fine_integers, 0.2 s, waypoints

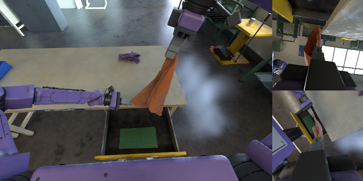R 418 -134 1267, 2 19 -98, 93 -35 -5, 2. L 421 9 933, -1 -94 -35, 100 -3 4, 2. Base. Head -3 54. Camera 123 -4 1475, 58 -3 -81, -5 -100 0
41756,-13363,126696,-24601,-16910,-1848,240,42097,917,93317,15005,14233,-10056,192,0,0,0,-531,9486

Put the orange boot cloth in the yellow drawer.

41689,-16327,125771,-22825,-17068,-3166,0,41991,4130,95639,16402,15076,-8939,0,-11,-1,1,-538,9486
